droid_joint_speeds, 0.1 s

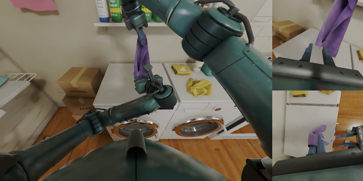R joints 108 -9 -75 37 66 -115 110, 584 -31 1218, 23 -33 -91, -93 -35 -11, 2. L joints 47 -7 -67 102 -37 -115 65, 487 -18 1080, 89 36 -28, 37 -93 1, 32. Torso joints 427. Base. Head 0 45. Camera 111 0 1358, 71 0 -71, 0 -100 0

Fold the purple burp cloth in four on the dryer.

[0.02, -0.02, 0.00, -0.05, 0.00, 0.00, -0.03, 1.00, -0.05, -0.21, 0.21, -0.22, -0.13, 0.06, -0.09, 0.71, -0.007, 0.000, 0.000, 0.00, 0.00, 0.00]
